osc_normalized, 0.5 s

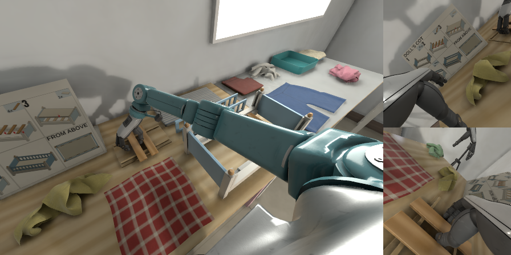R 615 -76 801, -1 0 -100, 0 100 0, 39, tips 15 20 124, 21 74 126, 4 74 125. L 472 311 920, 0 0 -100, -100 0 0, 96, tips 15 12 123, 21 -106 124, 4 -106 125. Base. Head -35 46. Camera 159 -47 1302, 57 -40 -72, -58 -81 0

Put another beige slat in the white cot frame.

[-0.002, 0.009, -0.008, 0.000, 0.000, 0.000, 0.31, -0.001, 0.026, 0.000, 0.000, -0.030, -0.001, 0.000, -0.022, 0.000, 0.000, 0.000, 0.000, 0.000, 0.000, 0.000, -1.00, 0.000, 0.000, 0.000, 0.000, 0.000, 0.000, 0.000, 0.000, 0.000, 0.000, 0.000, 0.000, 0.000, 0.000]
